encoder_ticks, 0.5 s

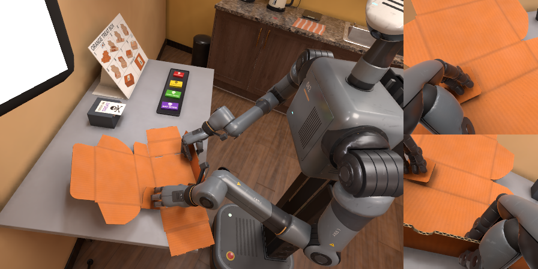R joints -2 36 -45 122 2 -52 56, 449 -62 33, 4 32 -95, 99 13 9, 0, tips 15 28 122, 23 40 120, 6 45 122, -13 50 121. L joints -11 12 -25 118 1 -58 50, 497 113 43, 12 -45 -89, -97 -24 -1, 92, tips 16 12 121, 28 -97 124, 6 -97 125, -17 -93 121. Torso joints 713. Base. Camera 446 525 804, -4 -69 -73, -99 -7 12
2020,2462,1540,3436,2069,1455,2690,0,15,28,122,23,40,120,6,45,122,-13,50,121,1924,2189,1769,3390,2059,1385,2612,92,16,12,121,28,-97,124,6,-97,125,-17,-93,121,713,0,0,2048

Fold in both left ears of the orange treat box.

2019,2453,1538,3416,2062,1463,2695,0,21,60,110,22,27,113,6,38,119,-13,44,119,1972,2202,1704,3358,1985,1344,2703,47,17,-23,125,27,-80,126,6,-89,125,-17,-96,121,712,0,0,2048
